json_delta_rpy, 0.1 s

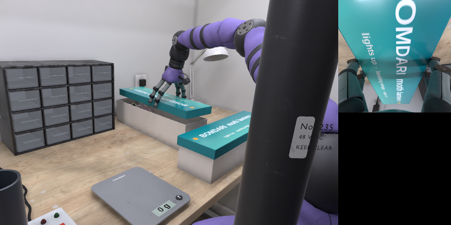R 726 212 961, 21 17 -96, -61 79 0, 126, tips 19 -77 144, 18 74 146, -18 74 146, -18 -76 145. Camera -236 257 1192, 96 -6 -28, -4 -100 5

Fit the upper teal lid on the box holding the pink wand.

{"arm": {"position": {"x": 2.0, "y": 2.3, "z": -4.0}, "rotation": {"roll": 0.0, "pitch": 0.1, "yaw": 0.8}, "grip": 0.96}}
